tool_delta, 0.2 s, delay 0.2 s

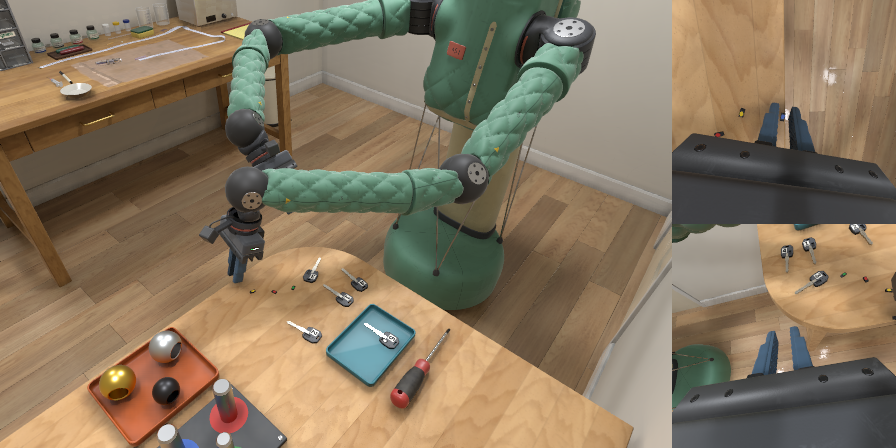R -83 648 822, 54 71 -46, -65 0 -76, 18. L -197 710 662, -21 97 -15, -58 0 81, 15. Camera 726, 2 65 76, 100 -3 0

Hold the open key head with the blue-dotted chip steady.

R500500500500500500500 L500500502
